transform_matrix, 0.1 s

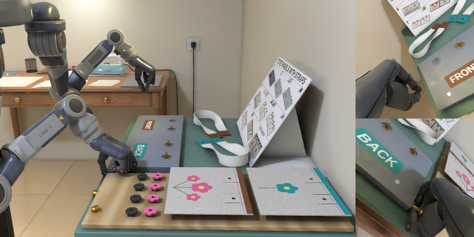R 351 -67 -4, 0 0 -100, 99 12 0, 9, tips 18 29 106, 18 64 107, 6 43 73, -10 40 66, -21 39 59. L 372 442 128, 0 0 -100, -100 0 0, 0, tips 12 -39 123, 19 -48 125, 7 -44 68, -10 -42 61, -22 -40 55. Base. Camera 567 -1020 473, -5 95 -30, 100 4 -1
right matrix: -0.122 0.992 0.003 0.351 0.992 0.122 -0.001 -0.067 -0.002 0.003 -1.000 -0.004; gripper: 0.009; thumb: 0.018 0.029 0.106; index: 0.018 0.064 0.107; middle: 0.006 0.043 0.073; ring: -0.010 0.040 0.066; little: -0.021 0.039 0.059
left matrix: 0.003 -1.000 0.003 0.372 -1.000 -0.003 -0.002 0.442 0.002 -0.003 -1.000 0.128; gripper: 0.000; thumb: 0.012 -0.039 0.123; index: 0.019 -0.048 0.125; middle: 0.007 -0.044 0.068; ring: -0.010 -0.042 0.061; little: -0.022 -0.040 0.055
base: 0.000 0.000 0.000

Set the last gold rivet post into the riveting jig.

right matrix: -0.123 0.992 0.001 0.351 0.992 0.123 -0.001 -0.067 -0.001 0.001 -1.000 -0.006; gripper: 0.003; thumb: 0.018 0.034 0.106; index: 0.018 0.061 0.107; middle: 0.006 0.044 0.074
left matrix: 0.003 -1.000 0.002 0.372 -1.000 -0.003 -0.001 0.441 0.001 -0.002 -1.000 0.128; thumb: 0.014 -0.043 0.122; index: 0.020 -0.050 0.125; ring: -0.010 -0.041 0.061; little: -0.021 -0.040 0.055
